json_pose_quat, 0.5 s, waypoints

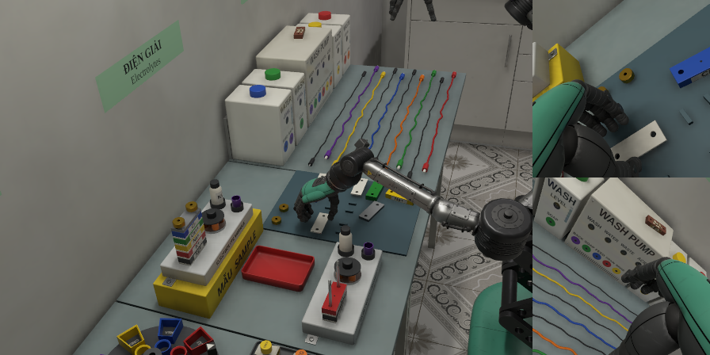R 518 -297 339, 0 0 -100, 100 0 0, 96, tips 15 -12 123, 21 106 124, 4 106 125, -13 107 122, -28 104 102. L 635 326 45, 0 -8 -100, -100 7 0, 39, tips 15 -20 124, 21 -74 125, 4 -74 125, -13 -74 122, -27 -76 109. Base. Camera 292 1412 929, 34 -76 -56, -93 -35 -8
{"right": {"position": [0.518, -0.297, 0.339], "rotation": [0.000, -0.707, -0.707, 0.001], "gripper": 0.096, "thumb": [0.015, -0.012, 0.123], "index": [0.021, 0.106, 0.124], "middle": [0.004, 0.106, 0.125], "ring": [-0.013, 0.107, 0.122], "little": [-0.028, 0.104, 0.102]}, "left": {"position": [0.635, 0.326, 0.045], "rotation": [0.027, 0.683, -0.730, 0.028], "gripper": 0.039, "thumb": [0.015, -0.020, 0.124], "index": [0.021, -0.074, 0.125], "middle": [0.004, -0.074, 0.125], "ring": [-0.013, -0.074, 0.122], "little": [-0.027, -0.076, 0.109]}, "base": [0.000, 0.000, 0.000]}

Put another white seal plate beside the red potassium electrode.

{"left": {"position": [0.635, 0.327, 0.021], "rotation": [0.027, 0.682, -0.730, 0.028], "gripper": 0.038, "thumb": [0.015, -0.021, 0.124], "index": [0.021, -0.073, 0.125]}}
